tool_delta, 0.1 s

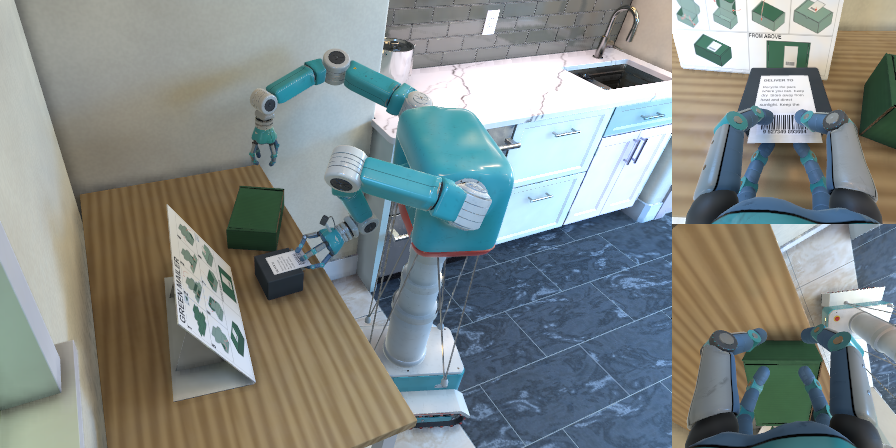R -183 915 1513, 0 100 -1, 70 -1 -71, 54, tips 0 -34 123, 33 0 123, 0 34 123, -33 0 123. L -24 995 1099, -81 42 -40, -58 -64 51, 36, tips 0 25 123, 24 0 123, 0 -24 123, -25 0 123. Base. Camera 1870, 4 62 79, 100 -7 0

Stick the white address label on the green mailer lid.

R500500500500500500501t500500500i500500500m500500500r500500500 L500500500500500500491t500495500i495500500m500505500r504500500 B500500500
